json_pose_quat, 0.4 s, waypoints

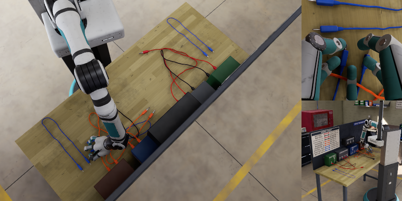R 552 -136 42, -17 -65 -74, -86 46 -21, 41, tips 0 -28 146, 27 -8 147, 16 23 146, -17 23 147, -27 -9 147. Base. Camera 783 58 1351, -27 15 -95, 37 93 4
{"arm": {"position": [0.552, -0.136, 0.042], "rotation": [0.245, 0.447, -0.819, 0.263], "gripper": 0.041, "thumb": [0.000, -0.028, 0.146], "index": [0.027, -0.008, 0.147], "middle": [0.016, 0.023, 0.146], "ring": [-0.017, 0.023, 0.147], "little": [-0.027, -0.009, 0.147]}, "base": [0.000, 0.000, 0.000]}

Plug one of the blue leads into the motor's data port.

{"arm": {"position": [0.549, -0.136, 0.024], "rotation": [0.244, 0.444, -0.822, 0.261], "thumb": [0.000, -0.028, 0.147], "index": [0.027, -0.009, 0.147], "middle": [0.016, 0.023, 0.147]}}
